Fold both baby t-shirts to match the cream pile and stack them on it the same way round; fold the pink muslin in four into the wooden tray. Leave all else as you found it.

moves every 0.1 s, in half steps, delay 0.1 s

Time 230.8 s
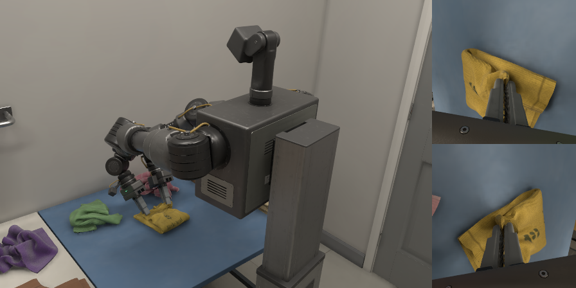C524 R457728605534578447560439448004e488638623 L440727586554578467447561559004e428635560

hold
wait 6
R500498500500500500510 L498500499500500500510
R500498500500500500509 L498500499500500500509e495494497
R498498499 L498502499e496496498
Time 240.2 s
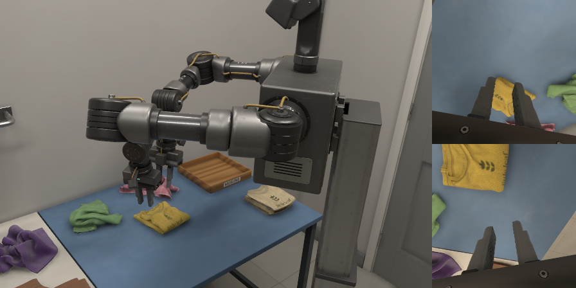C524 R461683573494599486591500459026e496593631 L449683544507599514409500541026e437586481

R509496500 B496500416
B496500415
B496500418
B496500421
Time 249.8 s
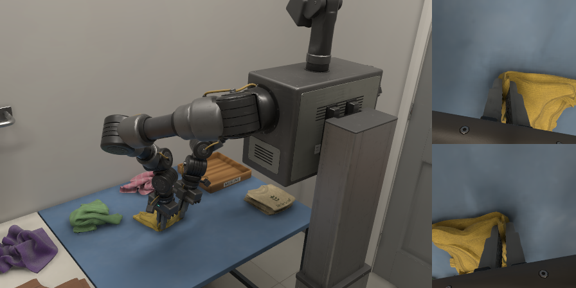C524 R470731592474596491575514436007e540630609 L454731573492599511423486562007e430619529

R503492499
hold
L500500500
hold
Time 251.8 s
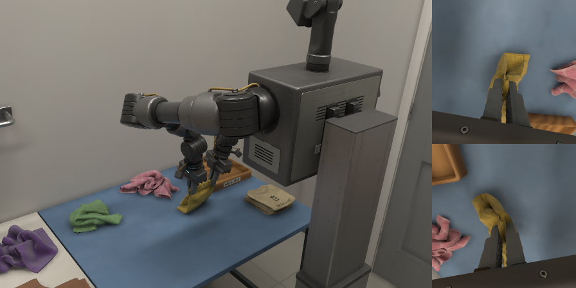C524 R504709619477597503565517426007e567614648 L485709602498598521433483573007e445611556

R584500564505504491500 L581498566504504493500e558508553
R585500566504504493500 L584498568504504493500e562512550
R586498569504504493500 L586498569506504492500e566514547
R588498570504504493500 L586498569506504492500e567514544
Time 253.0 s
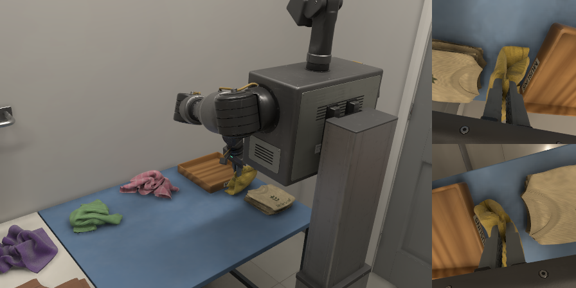C524 R549708654493599511563513424007e603605663 L530708638514595528435488575007e482616578

R539474498500500496500 L539474498500500496500
R531470484498500495500e515476506 L531470484497500496500
R529468474496502495500e515474506 L527468474497502496500
R528472467496502495500e512480504 L528472467497502496500
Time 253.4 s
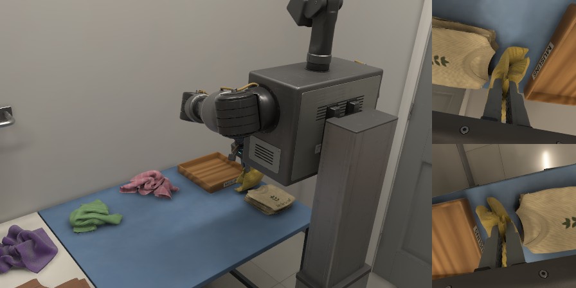C524 R557702653496599511564511424007e608600665 L538702637517595527435490575007e483614579

R534484461e516488504 L532482460
R535500458502500501500 L537498458500500500500
R539516455504500502500 L537514454503500504500
R539526455504500505500 L537526454506500505500
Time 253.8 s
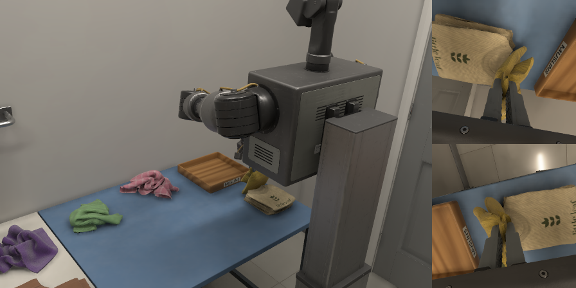C524 R564700645497599510563510423007e611600665 L544700629518595527435491576007e484615579

R536532456508500506500 L537532454508500506500e521528498
R537538454510500507500 L536538456508498506500e528528499
R535544455512500508500 L536542456510498507500
R535550458511500510500 L535548458512498508500
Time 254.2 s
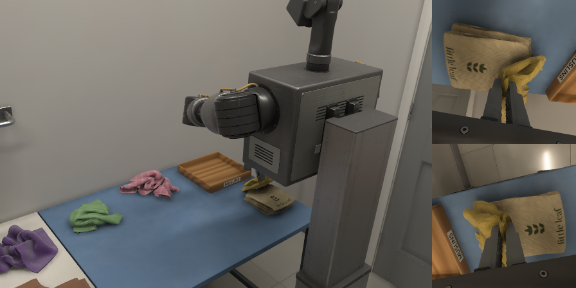C524 R571707636492598516563517424007e615609663 L552707620513594532435484574007e489621578

R533548463511500510500 L532548460511498510500e533558483
R527540469510500507500 L525542468509498509500e528564476
R516526481508500506500 L515528479508500506500e515550479
R506512492 L507512490e506524489
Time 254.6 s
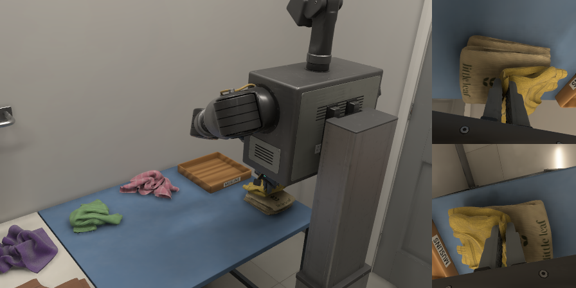C524 R577716629486597522562526426007e619619660 L558716613507592539435475572007e494632574

R501504498 L499502497502500501500
hold
hold
L500500500
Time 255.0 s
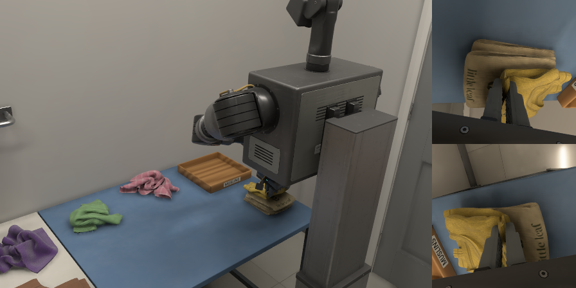C524 R577717628485596523562527426007e620620660 L558717612507591540435473572007e494633574

hold
hold
hold
R502506492503498504500 L504504493504498502500
R505510487508496506500 L507510486508496506500e514526487
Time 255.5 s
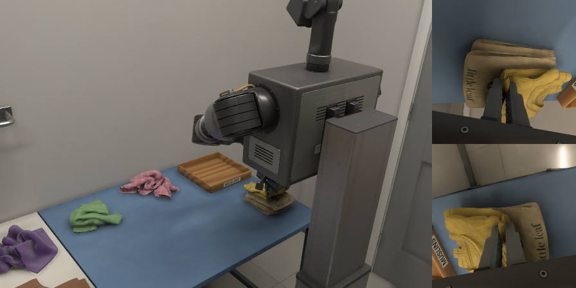C524 R577717628485596524562528426007e621621660 L558717612506591541435473571007e495634574

R507514481509496509500 L510514480511496510500e520536483
R509514482511498510500 L510514480511496510500e521536481
R508514484509500509500e547526484 L508514484510496507500e517532484
R506514488508500506500e545522483 L506514488508498506500e514528482
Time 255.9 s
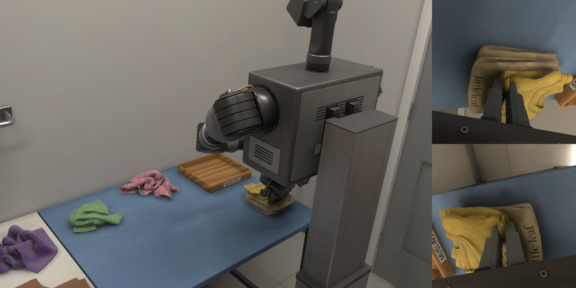C524 R579720625479593529561536430007e629626657 L560720609500588547435464567007e499641570

R503512490506500505500e545520483 L505512491506500505500e510524485
R503510495506500505500e546518481 L503510495504500505500e507520486
Re531512487 L502506496
R501500503502500501500
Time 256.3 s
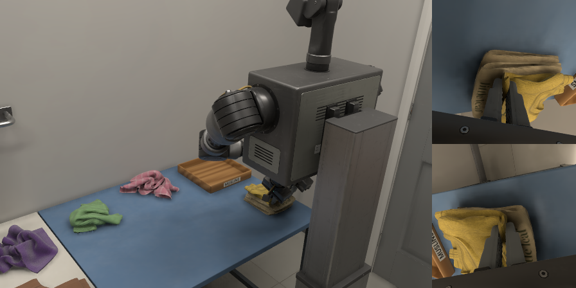C524 R580722623476591533560540431007e636630654 L561722607497587549436460566007e500645568

hold
R497500501
hold
hold
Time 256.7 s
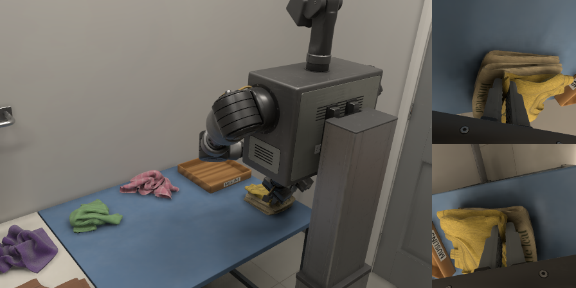C524 R580722623476591533560540431007e637630654 L561722607497587550436460566007e500645568

hold
hold
hold
hold
hold
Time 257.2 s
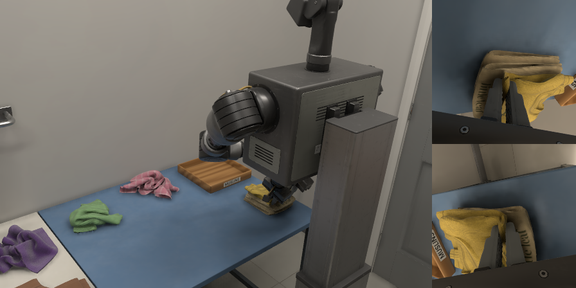C524 R580722623476591533560540431007e637630654 L561722607497587550436460566007e500645568

hold
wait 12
R498502499502500501509e506504497 L498502499502498501509
Re513508493 Le496510491
Re516510490 L501500498e493516487
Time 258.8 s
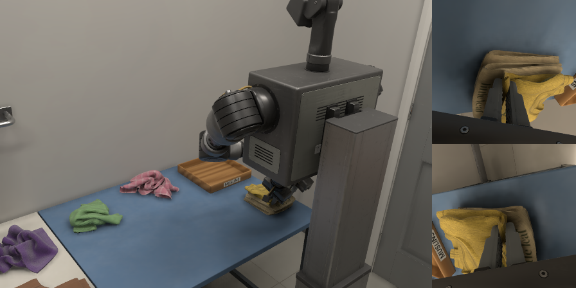C524 R580722623476591533560541431007e638630653 L561722607496586550436460565011e500645567

R497498501500500500518 L501498498500500500516e493516487
R500498500 L501498498e495514488
R501496498 L502498496e495514488
R506496492498500499500 L506496492499500497500e497518485
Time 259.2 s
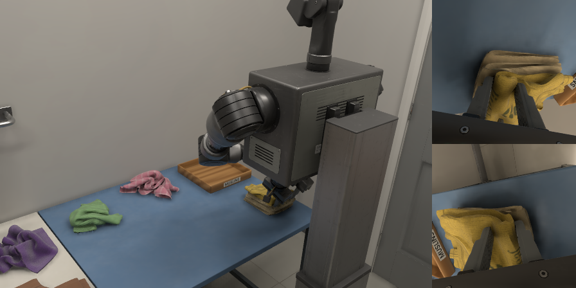C524 R580722623476591533560541431032e639631652 L561722607496586550435460565032e499648564

R509494487496500498500e501504498 L511494488497502496500e497518485
R514494478492500494500e487508500 L514494482494502495500
R517492475491500491500e469512504 L518492478490502493500
R519490476489500490500e453508507 L519490476488502492500
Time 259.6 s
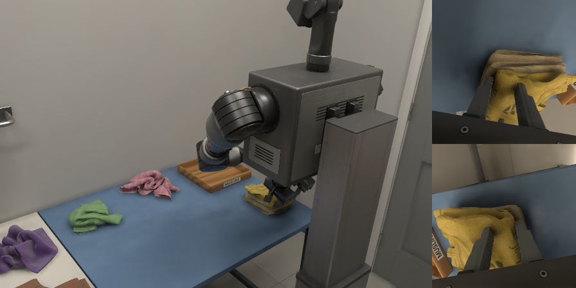C524 R582721620478593530561537430032e637632652 L563721604499588548435463567032e499652562

R520488479488500489500e443502511 L519488476488502489500
R520482483486500488500e436488514 L516480477486502488500
R520474483485502485500e435480521 L514474478484504487500e503498504
R516468486483502485500e443466523 L509464478481504488500e499480520
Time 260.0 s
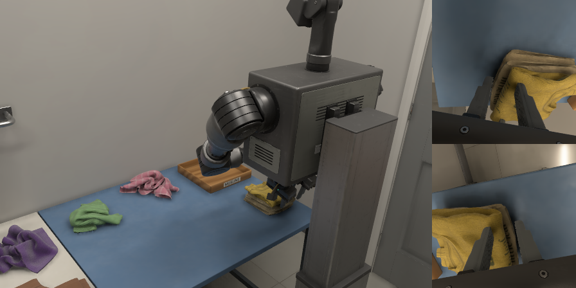C524 R586717616484596521563526427032e626631655 L567718599507592539434475571032e500653561

R511462488482500486500e452452527 L503460481481502488500e491464531
R504458497484500487500e462438530 L490456488484502492500e481452537
R495456506485500490500e476436526 L479458496485502494500e472446537
R484454514486500493500 L468454501487502495500e462434539
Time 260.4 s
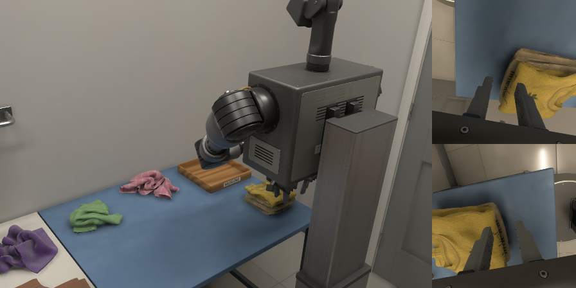C524 R588710614493599510565513425032e619620660 L567710596514595528434488574032e497645567

R479452519487500495500 L461454502487502495500e450426540
R476452521488500496500 L457454505488502496500e448418536
R476456521490500497500 L457456505490502497500e450418531
R479464519493500496500 L463462506492500498500e459426524
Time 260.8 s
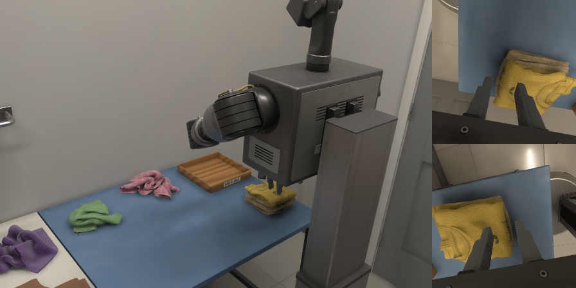C524 R583700618496600502565504424032e620609663 L559700597517596520434496575032e487629574

R484474514495500497500 L471472503492500498500e469444516
R489484508 L483484502e482464509
hold
L500500500
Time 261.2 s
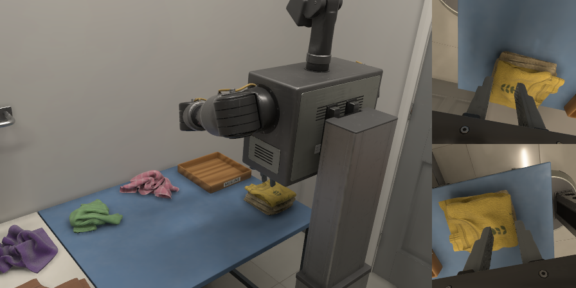C524 R580696620497600498565500424032e620605664 L554696598518597516435500576032e482621576

hold
hold
B500500502
B501500508
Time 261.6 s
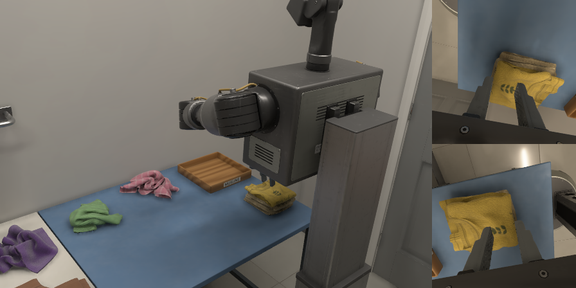C524 R580696620497600499565501424032e619605664 L554696598518597516435500576032e483621576

B501500517
B502500527
R498498499498500499500 B502500537
R496498498 L496500498 B503500545
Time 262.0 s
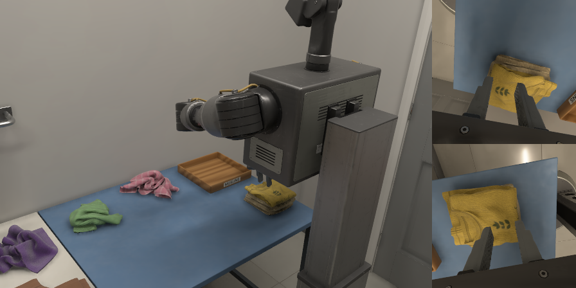C524 R573696621497600498570500429032e609605667 L548696597517597517430500571032e478621570

B503500553
B504500560
B504500567
R498500499500498500500 B504500572
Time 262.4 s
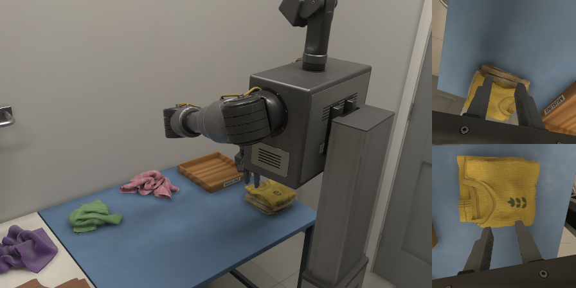C524 R555696621498600497581500441032e582605672 L534696592514597520419500558032e470621555

B504500577
B505500581
B506500585
B506500586
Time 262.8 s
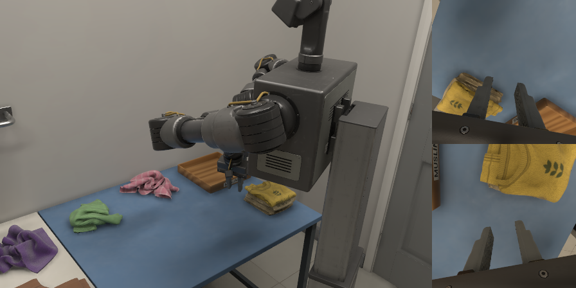C524 R530696615499600497593500462032e546605671 L517696583509597523408500538032e463621531

R498500499 B505500587
B505501586
L501498498 B505501587
B505500582
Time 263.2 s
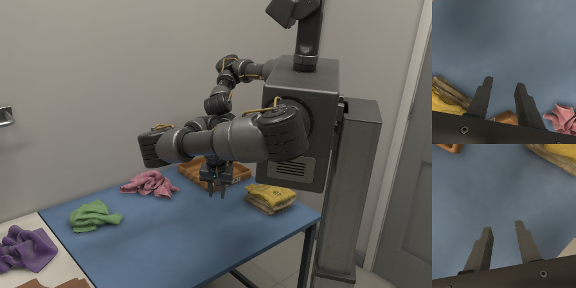C524 R506696602500600497599500486032e507605661 L501696568503597524401500514032e461621505

B505500579
B505500576
B505500570
L502500501 B504500565
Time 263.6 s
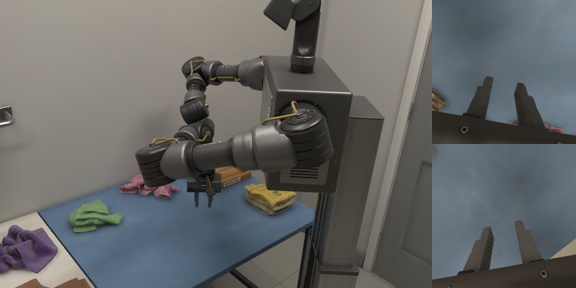C524 R488696587500600497600500508032e476605644 L491696552498597524400500492032e465621482

B504500557
R502500501 B503500549
B503500541
R501500503 B502500532
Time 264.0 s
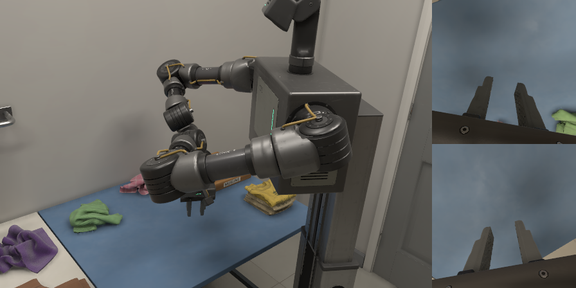C524 R478696574501600497597500523032e458605630 L486696540494597524403500478032e471621467

B502500523
B501500515
R504498502500502500500 L501500503 B502500506
B511500500
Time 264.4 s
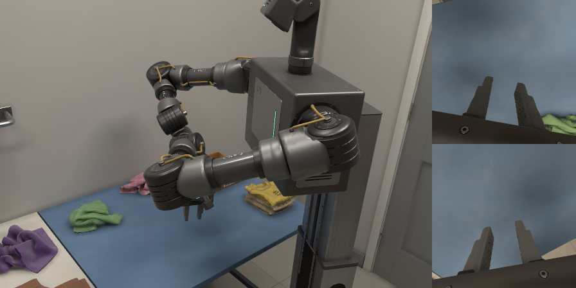C524 R475696570501600497596500527032e452605624 L484696536493597523404500473032e473621463

R501500503 B526500498
B542500499
B552500500
B556500500
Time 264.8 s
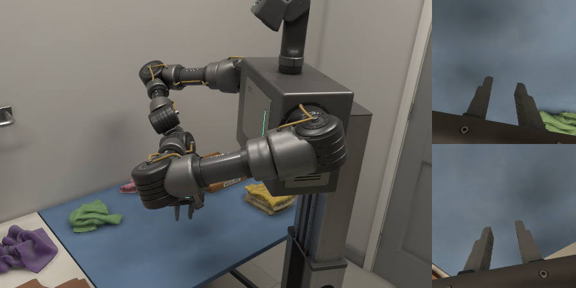C524 R461695568501600497597500526032e438605622 L470695534493597523404499474032e458621460

R495502497500500500500 B554500500
R504498500 B545500500
B531500500
B515500500
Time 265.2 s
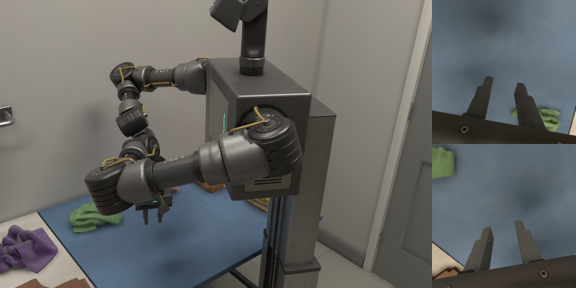C524 R441696564501600497597500526032e420605618 L450696530494597523404500474032e440621456

B504500495
B500500484
B502500470
R501500503 L501500503 B504500457
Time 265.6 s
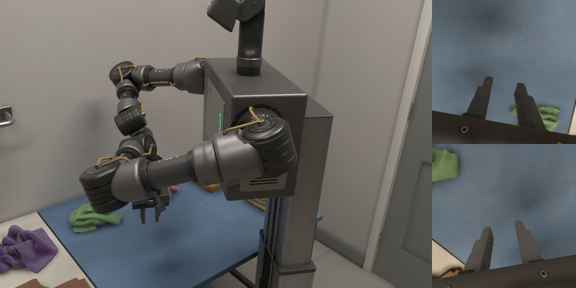C524 R443695567500600497597500522032e423605622 L451695533494597524403500477032e436621460

B505500447
R498502504 B506500438
B507500431
B507500424
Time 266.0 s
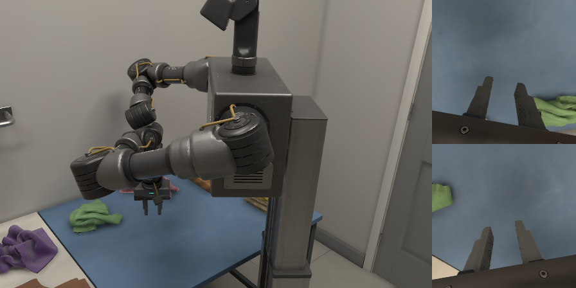C524 R450696581500600497600500506032e440605639 L452696546498597524400500494032e426621476

B507500420
L501500503 B508500418
B508500418
B508500422
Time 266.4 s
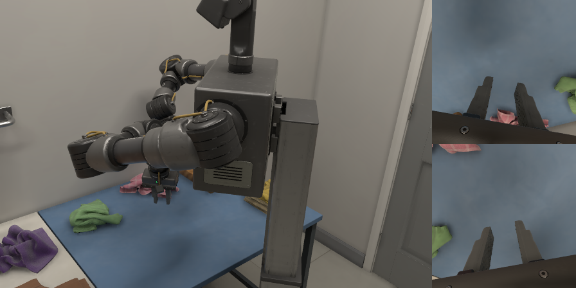C524 R465696598499600497598500482032e468605657 L459696564504597524402500517032e417621502

B507500426
B507500432
B506500439
B505500450
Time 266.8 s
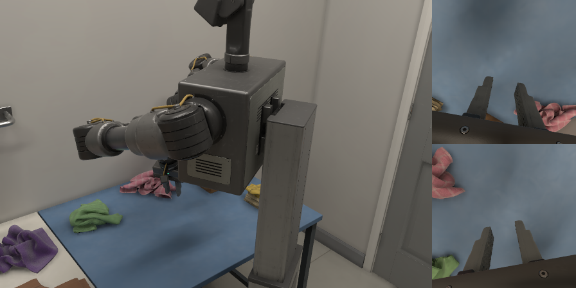C524 R481696609498600497593500463032e495605666 L468696577509597523407500536032e414621524

B504500460
L497500496 B502500474
B501500487
R497498496
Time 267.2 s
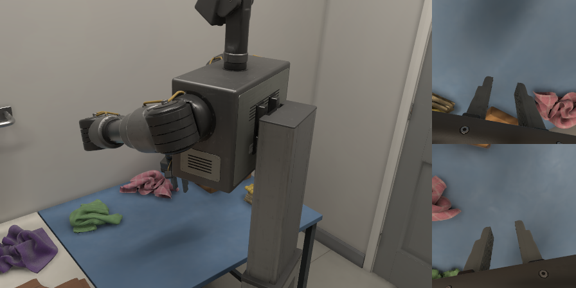C524 R488696613498600497589500455032e507605668 L472696582511597522410500544032e414621534

hold
hold
hold
hold
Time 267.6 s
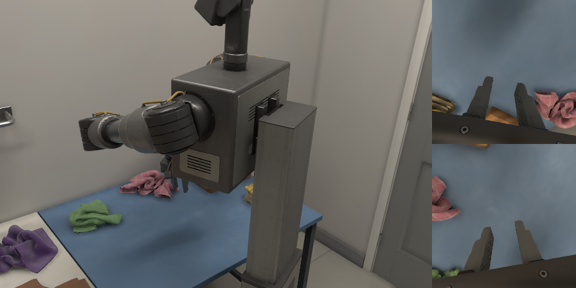C524 R487695612498600497590500455032e507605668 L472696581511597522410500544032e414621534

hold
hold
R496500498 L496500498
R481500497501498503500 L479500489500496500500e484484492
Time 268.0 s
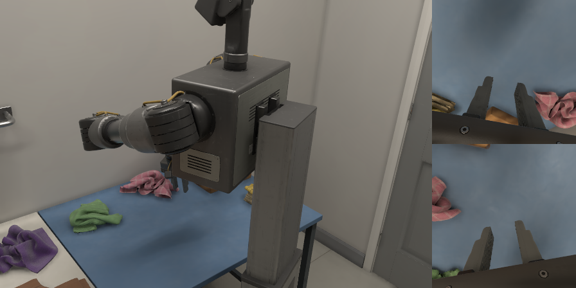C524 R487696612498600497590500455032e506605668 L472696581511597522410500544032e414621534

R462500496502496505500 L457502478497490501500e466468483
R445498494503494506500 L438502468497486501500e455456474
R432498492505492507500 L426504460497484501500e449462463
R426498491506492510500 L419504456496484503500e446472452
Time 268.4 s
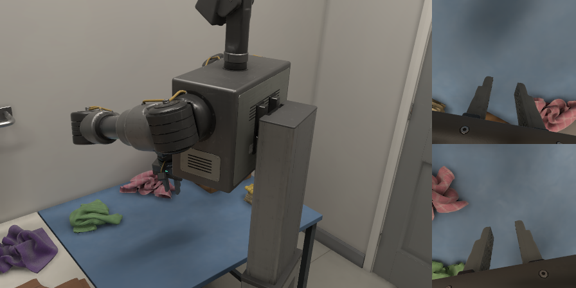C524 R477695612494600499591505459032e500604665 L461696576508597521407500536032e406614529

R420498490506492510500 L413504455496482503500
R419498492506492510500 L414504458496480503500
R415500494506490510500 L413504460496478503500
R415500494505492512500 L417506464496480503500
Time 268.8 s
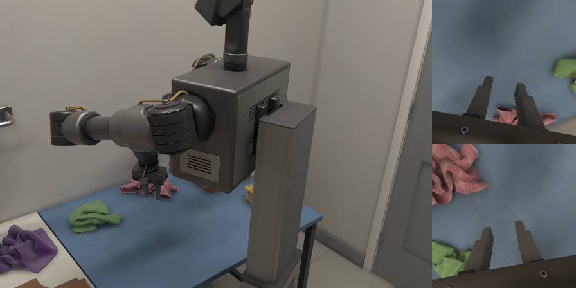C524 R461695610488599503593512465032e490604660 L443697567503598520403499523032e396612516

R416500497503492511500 L421508470496480503500
R412504500504492509500 L422510480496478503500
R407508502504492509500e461500471 L425514488498476504500
R402516503506490510500 L421520495498474504500
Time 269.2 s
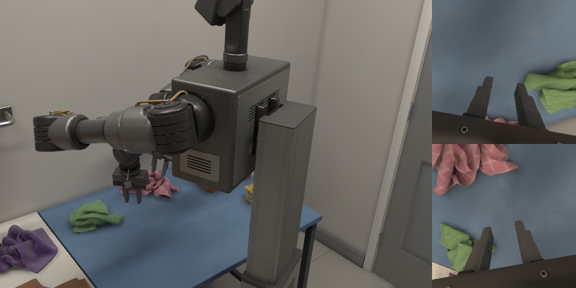C524 R443696610481598505594519471032e483605655 L428699563499598518400497508032e391611507

R395520507506490510500 L419526501498472504500e491504478
R393526508506490510500 L416530506498470504500e495504484
R394528508506492510500 L421532509498470504500e500512491
R403530509504492509500 L426532509498472504500e503524490
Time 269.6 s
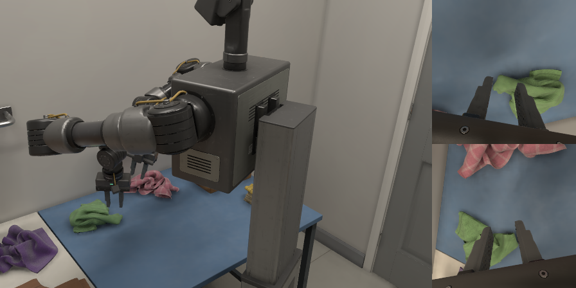C524 R422701611475597507594526478032e475607648 L411705563493599516401495488032e390613503

R412528509505492507500 L435528509498476504500
R427524507503494506500 L444524507500480504500
R444518505503496506500 L458518508501484503500
R471510503 L476510503
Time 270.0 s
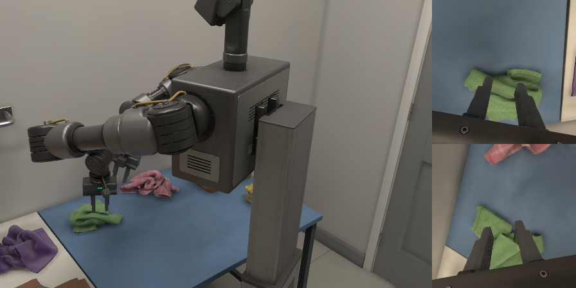C524 R406706613471595508594530483032e469611641 L400710565490599514404493474032e391617503

hold
R500500500
R503500499500500500500
R500500500
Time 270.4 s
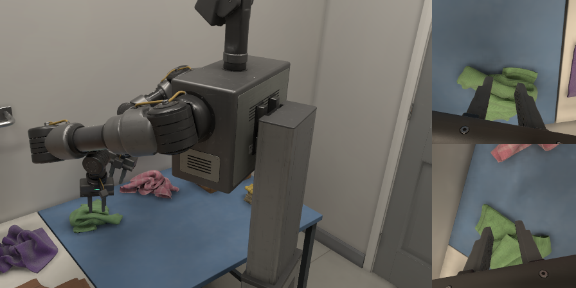C524 R405707613470595509594531483032e469611640 L399710565489598514404493473032e391617502

hold
R496502500503496499500 L497504501
R493506501505490498500 L496508503498498499500
R486510502507482499500 L495514506499496497500
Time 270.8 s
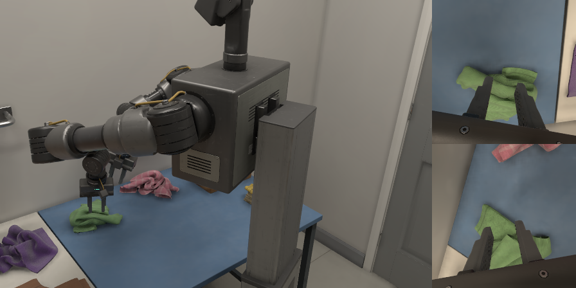C524 R404707613471595510594531487032e468611639 L398711565489599513404493472032e391617503

R482512504508478497500 L491518509499496497500
R479516505511476497500 L488522510499496497500
R475516505511474497500 L486522509497496496500
R475518505512470495500 L486524509497496496500
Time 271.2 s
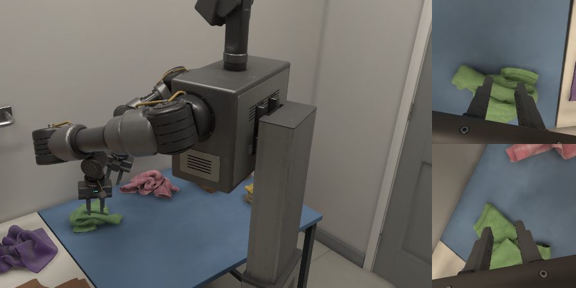C524 R400710614471595511596529504032e465612635 L396715567491599512405495470032e393619505

R475518505513468496500 L486524511499496497500
R475520505513468496500 L488526510499494497500
R473520504513468496500 L487526507497494496500
R473522504514468494500 L490526506497496496500
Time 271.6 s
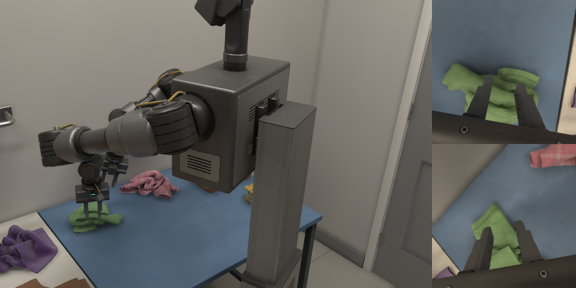C524 R395714615472595513593524528032e461613628 L393720569493599510406497466032e396622508

R476524503514470494500 L492524507499496497500
R478524504514470494500 L495524504498496499500
R478524504513470496500 L499522502498496499500
R480528503513472496500 L499522502498498499500
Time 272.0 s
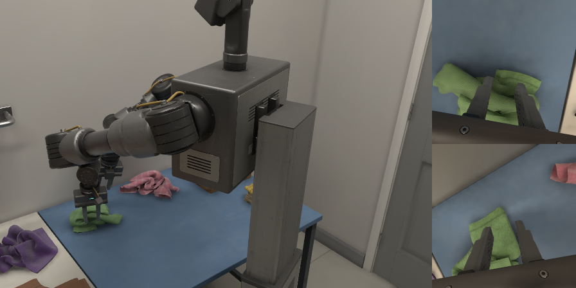C524 R390719616472595516585516549032e457616619 L392725570495599509407498464032e399625512

R485534503514472494500 L497524501497498496500
R483536502515472492500 L499524502497498496500
R485542503515472492500 L500522500498496499500
R490544506514476491500 L499518497
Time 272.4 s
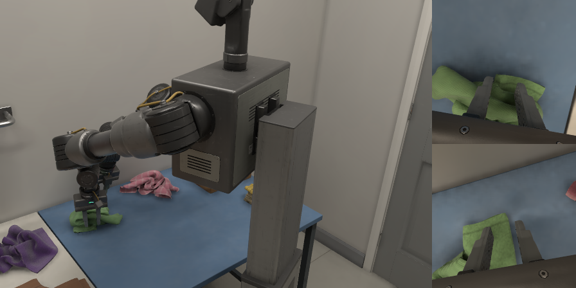C524 R387727617474594520574506566032e455624605 L392730570496600507407499462032e402628514

R494536503512482495500e513568405 L498514499498498499500
R492518498508486497500 L500510500
R493504496
hold
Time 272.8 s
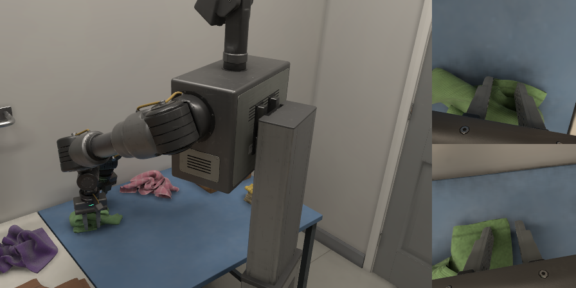C524 R385731616474594523567500574032e457634590 L391732570497600506408499461032e404630516

hold
hold
hold
L500500500
L500502500
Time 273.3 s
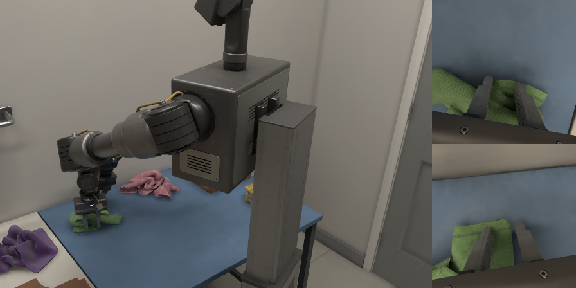C524 R385731617474594523567500574032e457634590 L391732570497600506408499461032e404630516

L500504500
hold
hold
hold
Re504506493
